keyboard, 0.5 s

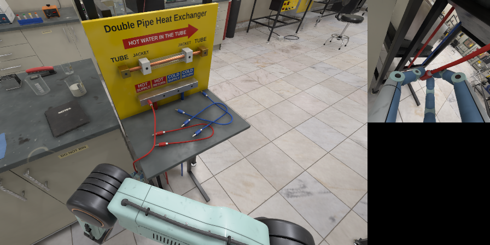R -212 733 357, 35 20 92, 94 -14 -32, 12, tips 0 -17 147, 11 9 145, -8 9 143. Base. Head -31 46. Camera 1462, 0 72 69, 100 0 0

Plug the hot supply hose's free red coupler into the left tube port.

> a9 r41 s32 e5 j3 x12
